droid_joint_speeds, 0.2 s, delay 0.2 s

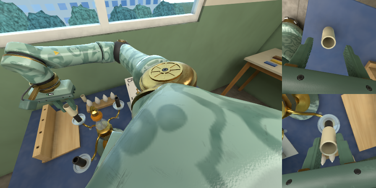R joints 80 54 -67 117 -141 130 76, 415 -249 289, 0 -1 -100, 88 47 -1, 27. L joints 73 14 -89 65 -135 92 68, 531 82 81, 0 -1 -100, 68 -73 1, 58. Torso joints 378. Base. Head -76 47. Camera 72 -78 635, 16 -67 -73, -97 -24 0

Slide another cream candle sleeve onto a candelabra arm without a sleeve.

[-0.30, 0.01, -0.02, 0.00, -0.10, -0.28, 0.12, 1.00, 0.00, 0.01, 0.00, 0.01, 0.00, 0.00, 0.01, 0.47, 0.000, 0.000, 0.000, 0.00, 0.00, 0.00]
